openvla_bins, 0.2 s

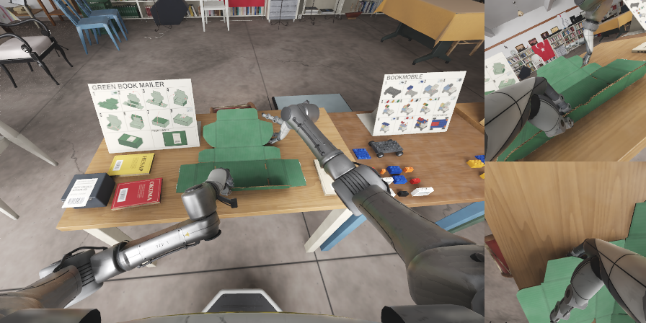R 116 -169 921, -75 -31 58, 20 74 65, 104, tips 9 -10 133, 24 113 135, 6 113 136, -11 113 131. L -49 99 735, 21 45 87, -7 89 -45, 0, tips 16 -38 134, 26 -55 136, 6 -54 134, -12 -51 131. Base. Head 0 50. Camera 680, 0 -64 -77

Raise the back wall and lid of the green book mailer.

128 128 128 128 128 128 255 128 128 128 128 128 128 128 128 128 128 128 128 128 128 128 128 128 128 0 128 128 128 128 127 128 128 127 128 128 128 128 128 128 128 128 128
